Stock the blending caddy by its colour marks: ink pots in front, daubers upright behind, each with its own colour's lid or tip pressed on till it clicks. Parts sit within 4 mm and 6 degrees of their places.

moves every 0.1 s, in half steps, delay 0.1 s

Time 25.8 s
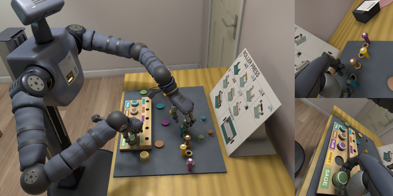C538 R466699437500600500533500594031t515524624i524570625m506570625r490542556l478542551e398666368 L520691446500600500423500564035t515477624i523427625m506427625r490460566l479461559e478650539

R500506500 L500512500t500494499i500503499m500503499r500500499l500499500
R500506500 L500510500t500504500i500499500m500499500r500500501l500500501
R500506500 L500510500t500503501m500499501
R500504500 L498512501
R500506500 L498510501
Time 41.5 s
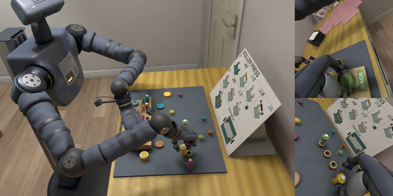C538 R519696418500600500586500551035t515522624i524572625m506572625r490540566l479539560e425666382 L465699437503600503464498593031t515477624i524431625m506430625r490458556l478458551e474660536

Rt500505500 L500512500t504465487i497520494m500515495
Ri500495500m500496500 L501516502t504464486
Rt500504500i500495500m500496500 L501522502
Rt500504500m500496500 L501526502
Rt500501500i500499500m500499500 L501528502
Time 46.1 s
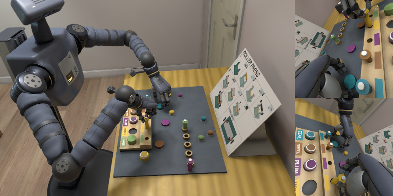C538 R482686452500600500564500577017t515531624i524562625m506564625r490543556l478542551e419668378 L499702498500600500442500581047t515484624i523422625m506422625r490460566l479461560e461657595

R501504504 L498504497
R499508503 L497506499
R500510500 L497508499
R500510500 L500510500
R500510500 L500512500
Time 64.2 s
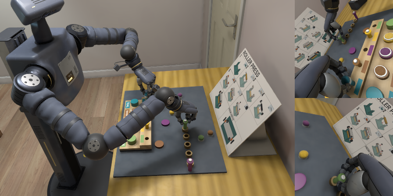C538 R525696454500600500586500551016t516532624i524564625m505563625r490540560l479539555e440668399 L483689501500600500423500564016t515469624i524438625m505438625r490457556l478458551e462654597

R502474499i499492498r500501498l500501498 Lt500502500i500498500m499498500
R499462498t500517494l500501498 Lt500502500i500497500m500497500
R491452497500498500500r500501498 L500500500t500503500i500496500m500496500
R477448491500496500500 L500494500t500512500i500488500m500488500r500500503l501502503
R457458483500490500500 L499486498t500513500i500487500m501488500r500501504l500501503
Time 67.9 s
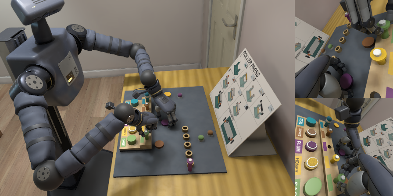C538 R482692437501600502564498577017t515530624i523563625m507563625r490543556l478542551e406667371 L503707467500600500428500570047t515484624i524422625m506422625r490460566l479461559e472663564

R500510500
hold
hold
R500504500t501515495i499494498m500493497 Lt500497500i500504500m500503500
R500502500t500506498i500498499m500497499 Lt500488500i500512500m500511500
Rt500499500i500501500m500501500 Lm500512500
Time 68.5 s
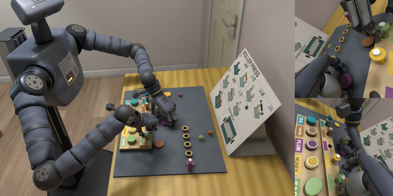C538 R482693437501600502564497577018t515530624i524563625m507563625r490543556l478542551e406667371 L503707467500600500428500570041t515481624i524424626m506426625r490460566l479461559e472664564

R500498500t500498500i500502500m500502500 Lt500489500i500513500m500511500
R500490500t500497500i500503500m500503500 Lt501492498i499501499m500503498r500499499
R504478499500502500500t500496500i500504500m500504500 Lt502481494i498505497m500507496r500500497l501499498
R517462501500510500500t500494500i500506500m500506500r500498503l500499501 Lt503471490i498509496m500511494
R533454502500518500500i500504500r500498506l501498505 Lt503473491r500500497l501500497
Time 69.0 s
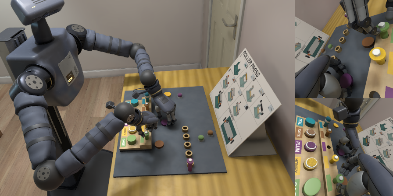C538 R484688437501600502566498575028t515525624i524569625m507568625r490542556l478541551e409666371 L503707467500600500428500570032t515476624i524429625m506429625r490460564l479461558e472664564

R547462503498526501500i500502501r500499505l500499504 L502496499t502473491i498514497m499515495r500500497l500500497
R559478502498532501500r500500503l501499506 L502488499t502474492i498514497r500500497e506488501
R563490504500534500500r500500502 L500476500r500500497l500500498
R562498503500536500500r500500502l501499504 L496466501500502500500r500499497l500499498
R562504503499536498500r500500502l500500502 L482456502500506500500
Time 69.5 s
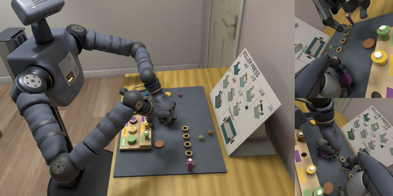C538 R499683437500600502585499553034t515522624i524571626m507571625r490541563l479539558e421665378 L503703467500600500429500570031t516476624i524430625m505430625r490460559l479460554e473661564

R562506503499534498500i500501500r500500502 L468454502500508500500t501473491r500499498l500499498
R562512503500534500500r500500502 L452458503500512500500
R562514503498534501500 L441466501500516500500
R562518503497534499500 L435474502500518500500r499499499l500499499
R562520503499536498500r500499501 L431482505500520500500e499492510
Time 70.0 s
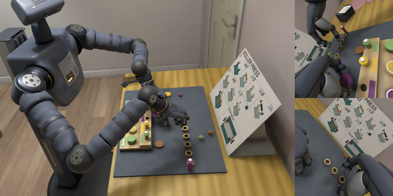C538 R516686438500600501597500522034t515522624i524572626m507571625r490541565l478539559e432666388 L489692468500600500438500578031t515476624i524430625m505430625r490459557l478459552e474658567

R562522503499536498500 L428490504501520502500e499494510
R562524503499534498500 L428498504501518502500r500499499e499500506
R562528503500534500500 L433504503500518500500
R560532504500534500500 L442510502500516500500
R554536503499530498500 L453516502501514502500
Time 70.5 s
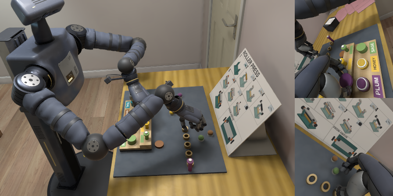C538 R533693439500600501599500489034t515522624i524572626m507571625r490540566l478539559e442667401 L471692469501600500452500588031t515476624i524430625m505430625r490458556l478458551e473658569

R546534501499526498500 L467520500499510503500
R530530502500518500500 L483518499
R516524502500510500500 L493514500500502500500
R504514499
hold
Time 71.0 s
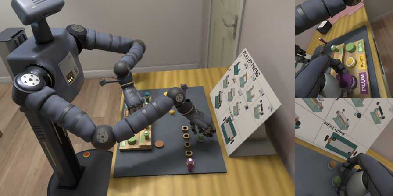C538 R540700439500600500597500475034t515522624i524572626m507571625r490540566l478539559e446667409 L466696469500600500457500590031t515476624i524430625m505430625r490458556l478458551e472661569

L500500500
R500500500
hold
R500504500 L497502499
R499510498 L494504499499500503500
R497520499 L496506498
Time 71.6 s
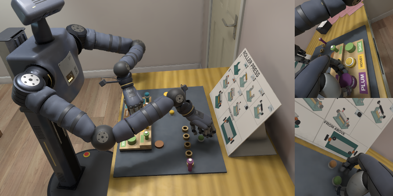C538 R540701439500600500597500475034t515522624i524572626m507571625r490540566l478539559e445667409 L465697469499600500457500590031t515476624i524430625m505430625r490458556l478458551e472661569

R500526500 L500510500t500473491m501514495
R500522500 L500512500
R500514500 L500510500
L500506500
hold
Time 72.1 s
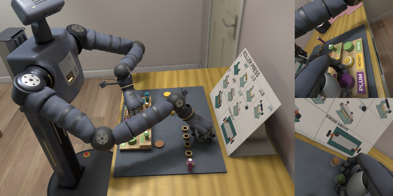C538 R540706439500600500597500475034t515522624i524572626m507571625r490540566l478539559e444669409 L465699469499600500457500590031t513476624i524431625m506429625r490458556l478458551e471663570

hold
Rt500504500i500494500m500495500 L500508500t505467488i498515496m499518494
L500512500t505466487i498516495m499519493
Ri500494500m500495500 L500516500t506466487
Rt500503500i500495500m500495500 L500520500
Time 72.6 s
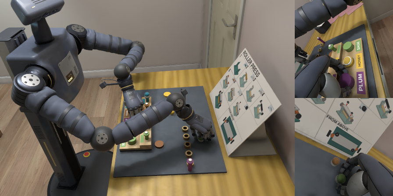C538 R540706439500600500597500475025t515526624i524566626m507566625r490540566l478539559e444669409 L465699469499600499457500590030t513476624i525431625m506430625r490458556l478458551e471663570

Rt500503500 L499524503i497515496
Rt500503500 L499526503
Rt500499500
Rt501512497i499492498m499494498r500500499l501500499 Li497516496m500517495
Rt502525491i498486495m499488494r500500497l501500497 L501512502
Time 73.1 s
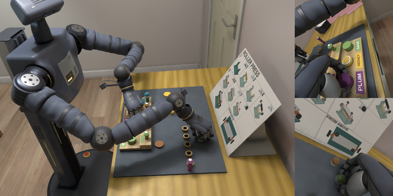C538 R540706439500600500597500475020t515527624i524562626m507563625r490540566l479539559e444669409 L465701469499600499457501590030t512476624i524432625m505430624r490458556l478458551e471664570

Rt503532487i497483493m499485493 L501504502
Rt503528489i497485494m499487494r500500497 L500504500
Rt503527490r500500497l500500498
R500500500t503524491i498487495m499488495l500500498
Rt503520494i498489497m500491497r500500497l500501498
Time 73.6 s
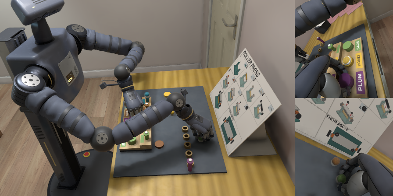C538 R540706439500600500597500475016t515529624i524561625m505561624r490540561l479540555e444669409 L465700469499600499457500590030t514476624i524431625m505430625r490458556l478458551e471664570

Rt502517495i499491497m500492497r500501497l501501498 Lt503473491i498513496m500513495
R500496500t502518495i498490497l500501498 L499504503t501491498i499504499m500505499
R498490501r500501498l500501498e502490492 Lt500501500i500499500m500499500
R493482500500498500500r500501498l500501498e498490487 L500502500t500502500i500498500m500498500
R483474499500494500500 Lt500503500i500497500m500497500
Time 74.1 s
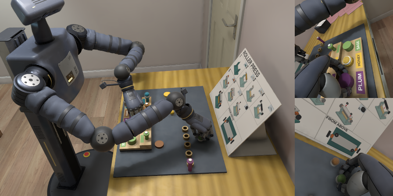C538 R539704439500600500597500476017t515529624i524561626m506562625r490541558l478541552e444668408 L465700469499600499457500590034t514478624i524429625m505428625r490458556l478458551e471663570

R470468498500490500500 L500500500t500503500i500496500m500496500
R458466499500488500500r499501499 L500496500t501505500i500495500m501495500r500500503l500501501
R448466498500484500500 L500486500t501503500i500497500m501498500r500501504l501503503
R443466497500482500500 L501476502500498500500r500500505l501502505
R441466498500482500500t502518494r500502499 L507456503500496500500r500500504
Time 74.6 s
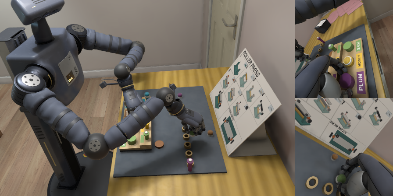C538 R528695438501600500599499488017t515529624i523561626m506562625r490542556l478542551e438669398 L466697469498600500456500590043t514482624i524424625m506424625r490458560l479461554e472662570

R440468499499482503500 L519440507500490500500r500500503l500500502
R437470499499480503500 L542442513500480500500l500500502
R437472499501480502500 L561456520500470500500r500500502e509468511
R437476499501482502500 L570472523502466499500r500500502l500500502e506474513
R436478497501480502500 L572486522502466499500e503484512
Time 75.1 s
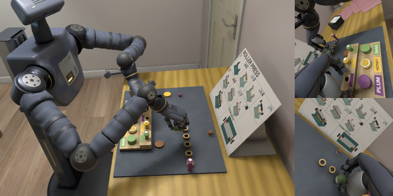C538 R510687438500600500600500506017t515529624i524561626m506562625r490543556l478542551e429669387 L478685473499600500439500579043t514483624i524424625m506424625r490458564l478461558e474654571

R434478498500480500500 L572498522500466500500r500501501l501500502
R434482498500480500500 L570506523500466500500r500501501
R434486498501480502500e460488461 L570514523502466499500
R434488498499480503500 L570520523501466497500r500501501
R438496497499480503500 L571528520501466497500
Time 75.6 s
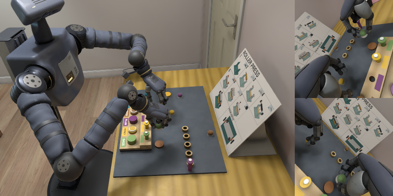C538 R492682437500600500597500525017t515529624i524561626m506562625r490543556l478542551e418666377 L498687479499600500417500555043t514483624i524424625m506424625r490459566l479461560e474654573

R444504499501482502500 L569538522502466499500
R458514499500488500500 L558546519502470499500
R474520498500492500500 L546548515501478497500
R487520499 L527542508499488498500
R496514501 L512528504500494500500
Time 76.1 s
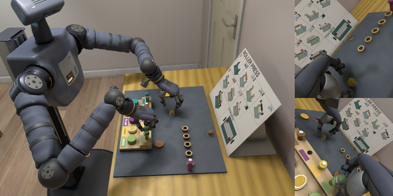C538 R482686437500600500594500535017t515529624i524561626m506562625r490543556l478542551e409667372 L512698484500600500406500534043t514483624i524424625m506424625r490460566l479461560e472659571

R498506501 L501514502
hold
hold
Rt501518494 L500500500
Rt501522493i498487496m500490496 Lt501496500i500504500m500504500
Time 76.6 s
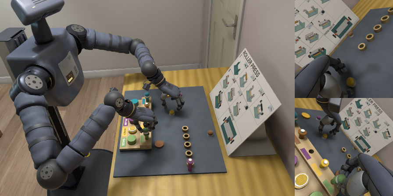C538 R482686437500600500594500535017t515529624i524561626m506562625r490543556l478542551e409667372 L512700484500600500406500533043t514483624i524424625m506424625r490460566l479461560e472660571

R501502502t502529489i498484494m500487494 L499504498i499502500m500502500l500500499
R501504502t503529488i497483493m500486494 L496510498t501486498i499507499m500506499r500500498l500500498e500498500
R501508502t504531487i497482493m500484493 L497520499t500499500i500501500m500501500r500500499l500500499
R500510500 L500524500t501489498i500507499m500506499r500500499l500500499
R498514501m499484493 L500522500t500504501i500499501m500499501r500500501l500500501
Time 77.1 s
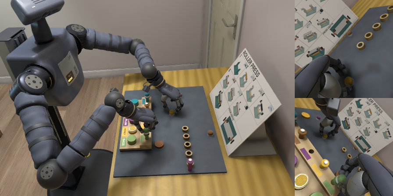C538 R482687437500600500594500535016t513530624i525560625m508562625r490543556l478542551e409667372 L512704484500600500406500533030t515474623i524430625m506430625r490460565l479461558e472661571

R500518500 L500514500m500499501
R500516500 L500508500
Rt507531488i496484494
hold
hold
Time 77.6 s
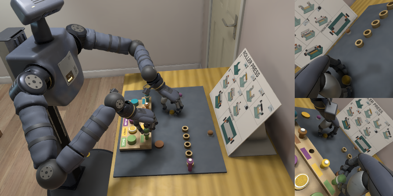C538 R482688437501600500594499535016t512530624i524559625m507562625r490543556l478542551e409668372 L512706484500600500406500533033t515477624i523429626m506429626r490460566l479461559e471662571

hold
Rt508531487
L503500498
hold
hold
hold
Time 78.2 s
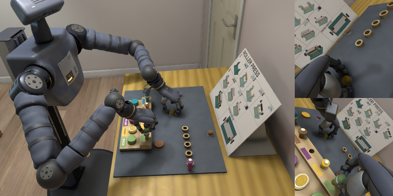C538 R482688437501600500594499535016t513530624i524560626m507562625r490543556l478542551e409668372 L512706484500600500406500533033t515477624i523429626m506429626r490460566l479461559e471662571

R499518498t508534485i496481492m498482492 Lt500496501i500506500m500505500
R498522497t508535485
R498526497 Lt500495500i500506500m500506500
R501530497 Lt500498499i500502499m500501499
R501530497t505535485i496482493 Lt500489497i500506498m500505498r500500499l500500499
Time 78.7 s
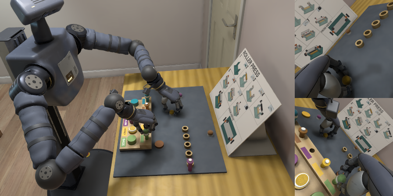C538 R482689437502600500594498535015t514530624i525559625m506561625r490543556l478542551e408668372 L512706484500600500406500533023t515473625i523435626m506434626r490460566l479461559e471662571

Lt500497500i500502500m500503500r500500501l501500500
R499520498 Lt501490498i499505499m500505499r500500499l500500499
R499510498 Lt502480493i498511496m500510496r500500497l500500498
R501510497 L503502498t503472489i498514495m499513494l501500497
R499510498 Lt503476491i499512496m499511495r500500497
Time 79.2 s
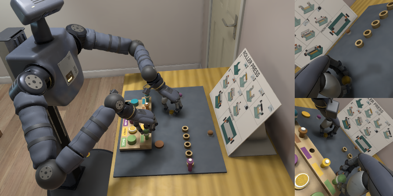C538 R482689437501600500594499535015t514530624i526558625m506561625r490543556l478542551e408668372 L512706484500600500406500533017t515469624i523437625m506437625r490460564l478461558e471662571

Lt502476491i498513496m499512495r500500497l501499498
R499510498 Li498513496l500500498
Rt504527490i496487495m499486494 Lt502480493i498512496m500510496r500500497l500500498
Rt501510498i498496499m500495499 L502496499t502481494i499511497m500509497l500500498
R499508498t500499500i500501500m500501500 L502492499t502482494r500499497l500499498
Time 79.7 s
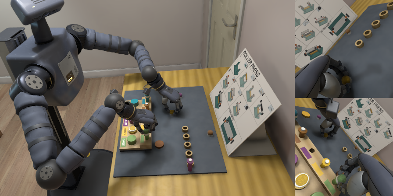C538 R482689437501600500594499535015t514529624i526559625m506561625r490543556l478542551e408668372 L512706483500600500406500533017t515469624i523437625m506437625r490460560l479461554e471662571

R501506497t500498500i500502500m500502500 L498484497t501483495i499510497m500508497l500499498
Rt500497500i501503500m500503500 L494476494500502500500
R499502498t500497500i500504500m500504500 L491468489500504500500t501484495i498509497r499499499l500499499
R498496501t501492500i499512500m500509500r500498504l500499502 L485462484500506500500t502484495l500499499
R498488501t501495500i498510500m500507500r500499503l501498505 L475458476500508500500
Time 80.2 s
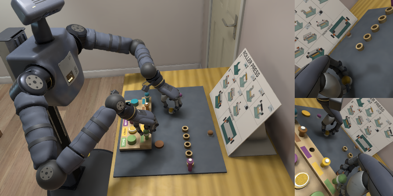C538 R482690437500600500594500535024t513525624i526563626m506566625r490543556l478542551e408668372 L511699482500600500406500535017t515470624i524438625m506437625r490459557l478459552e473659569

R502478499t501498500r500498507l500499504 L470460469500510500500r500499499
R514462488500498500500r500499504 L467464464500512500500m500507497e512482475
R528454477500496500500i499500500r500500504l500500502 L462468460500512500500r500498499e513482472
R547460459500494500500r500500502 L460472461500512500500
R564474444500492500500r500500502l500500502 L459474460500514500500
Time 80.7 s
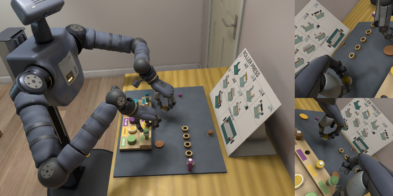C538 R486681433500600500593500537035t514522624i524572626m506572625r490541563l478540556e412664372 L501689472500600500410500544017t515470624i523438625m506437625r490457556l478459551e476655562

R573490436500490500500r500500502l500500502 L460478457500514500500
R574502434500490500500r500500502 L460480457500514500500
R573508436500492500500r500499501 L457484456500516500500
R573512436500492500500r500499501l501499501 L458488458501514502500
R571520437501492497500 L460494461499512503500
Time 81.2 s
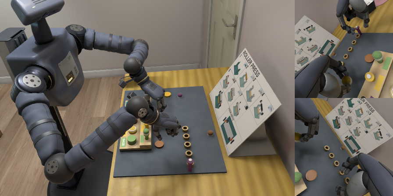C538 R506680416499600500589501545035t514522624i524572626m506572625r490541566l478540559e419661374 L490684461500600500417500556017t515470624i523438625m506437625r490457556l478459551e477654552

R569526438499492498500 L468500466498512501500
R560532446499492498500 L475506473500510500500
R547534459499494498500 L481512482500506500500
R528530474 L489512491
R514520488 L495510496
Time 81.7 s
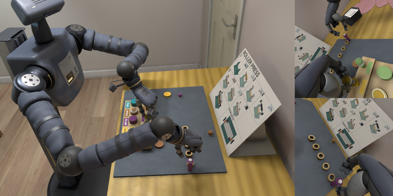C538 R522688401500600500586500551035t514522624i524572626m506572625r490540566l479539559e427660380 L483685453500600500422500563017t515470624i523438625m506437625r490457556l478459551e477655547

R505510497
R500504500500500500500
hold
R500500500
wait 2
L499500503
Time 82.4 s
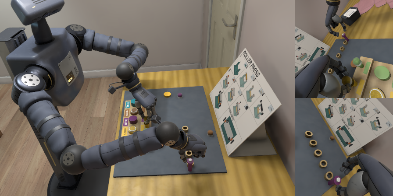C538 R523690400500600500586500551035t514522624i524572626m506572625r490540566l479539559e428660380 L482686453500600500422500563017t515470624i523438625m506437625r490457556l478459551e477656547

hold
L498500501
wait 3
R497504499 L497502499t503477492i498512496m500511495
R497512499 L496504498t503475490i498513495m500512494
R497520499 L499508498t503473490i498515495m499513495
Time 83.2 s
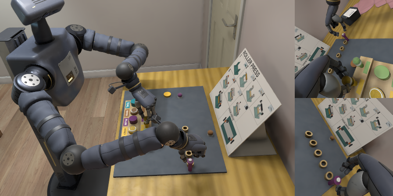C538 R523691400500600500586500551035t514522624i524572626m506572625r490540566l479539559e427661380 L482686453500600500422500563017t515469624i523438625m506437625r490457556l478459551e477656547

R500524500 L500510500m499513495e501498504
R500522500 L500512500
R501516502 L500516500t503472489
L500514500500502500500t504469487i497516494m500515494
hold
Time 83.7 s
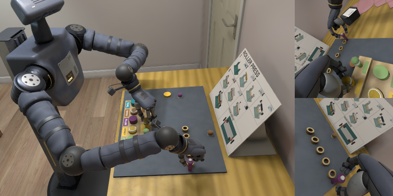C538 R523696401500600500586500551035t514522624i524572626m506572625r490540566l479539559e427663381 L482688453500600500422500563016t515469624i524438625m506438625r490457556l478459551e476656547

hold
Rt501504501i500494500m500496500 L501516504t504467486i498518494m499516493
Rm500495500 L501520504t504466484i498518493m499516492
Rt501505500i500493500m500495500 L499524503
Rt500506500i500495500m500495500 L501528502
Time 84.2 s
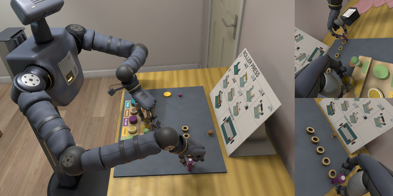C538 R523695401500600500586500551027t515525625i524567626m506568625r490540566l479539559e427663381 L482688453501600499423501564016t516469624i524438625m507438625r490457556l478459551e476657547

R502502499t500506498i500496499m500498499r500500499 L501526502
Rt501517495i499492497m500493497r500500498l500500498 L499526503
Rt503527490i498486495m500488495r500500497 L499518503
Rt504531487i497483494m500485493r500500497l501500497 L499508503
Rt504532486i497483493m499484493r500500497 L501506502
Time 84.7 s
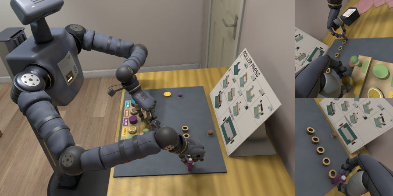C538 R523696401500600500586500551016t515532623i524562625m506564624r490540564l479539558e427663381 L482689453501600499423501564016t516469624i524439625m507438624r490457556l478459551e476657547

Rt504529487i497484494r500500497l501501497
Rt503526490i498486495m500486495r500500497
Rt502522492i498488496m501489496r500500497l500500498
Rt501518494i498490497m501490496r500500497l500500498 Lt503473489i498513495m499512495
R500494500l500500498 Lt501490498i499504499m499504499
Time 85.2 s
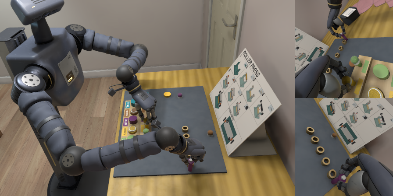C538 R523696400500600500586500551016t515532624i524562625m506564625r490540560l479540554e427663381 L482689453500600499423501564016t516469624i524439625m507438624r490457556l478459551e476657547

R500486500t501518494m500490496r500501498l500501498 L499506503t500501500i500499500m500499500
R500470500t502518494m500491496 L499504503t500502500i500498500m500498500
R499458503i498491497l500501499 Lt500503500i500497500m501497500
R491452515500498500500t502518494r499501499l500501499 L500502500t500504500i500496500m500496500
R480454532500494500500 L500496500t500507500i499493500m500493500r500502503l500501501
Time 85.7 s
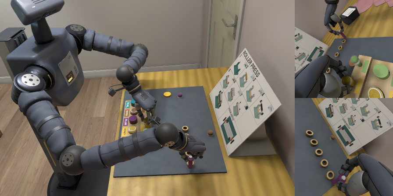C538 R523688401500600500586500551016t515531624i524562625m506564625r490541557l479541552e427660380 L482689453500600500423500564023t515473624i524436625m507435625r490457556l478459551e476657548

R471464550500492500500 L498486501t500505500m499495500r500501503l501502505
R462476563500490500500t502517494r500502499 L501478504m500497501r500502506l500501504
R459486568500490500500 L511466517500496500500r500501504l500501503
R459490568501490502500 L525460534500494500500l500500502
R459494568501490502500e493504497 L540472557500492500500r500500502
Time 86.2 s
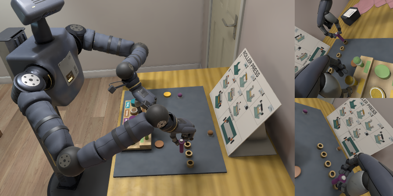C538 R513681416500600500582500558017t515531624i524562625m506564624r490543556l478541551e425661378 L484683455500600500422500562034t515478624i524429625m507429625r490459562l478460556e477654550

R460494570500490500500 L551488574500488500500t500499500r500500502l501500502
R460496570500490500500 L555500584500486500500r500500502e494494578
R460498570501490502500 L555508584500488500500r500500502l500500502e488496577
R459498568501490502500 L556514581500488500500m499500500r500500502l500500502e483500576
R460498567500490500500 L556518581500488500500e480502571
